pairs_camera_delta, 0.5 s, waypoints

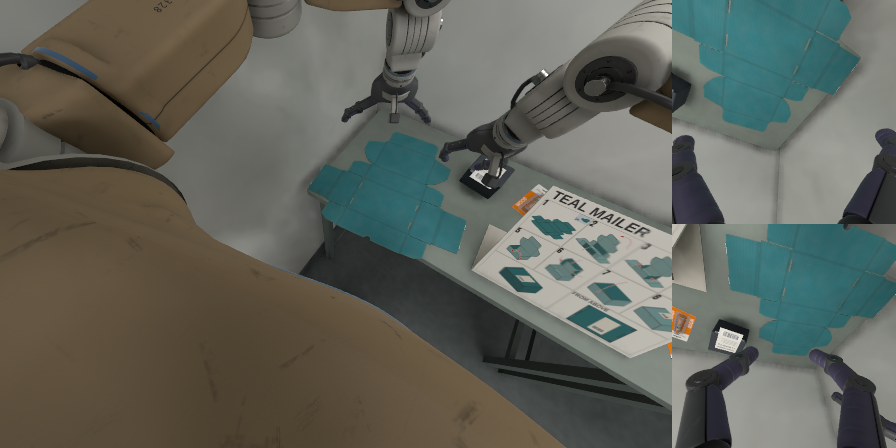R 289 -141 508, 5 4 100, -96 -28 6, 59, tips 0 -38 146, 0 37 147. L 124 -258 570, 4 17 99, -100 -3 5, 126, tips 0 101 127, 0 -102 129. Base. Head 34 63. Camera 685, 0 -45 -89

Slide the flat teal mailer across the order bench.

R: position x=+0 y=+57 z=+110 rotation rx=+0.0 ry=+0.0 rz=+0.1 grip=+1 thumb thumb_x=+0 thumb_y=+0 thumb_z=+0 index index_x=+0 index_y=+0 index_z=+0 | L: position x=+0 y=+58 z=+110 rotation rx=+0.0 ry=-0.1 rz=+0.1 thumb thumb_x=+0 thumb_y=+1 thumb_z=+0 index index_x=+0 index_y=+0 index_z=+0 | base forward=+0 left=+0 turn_left=+0.0
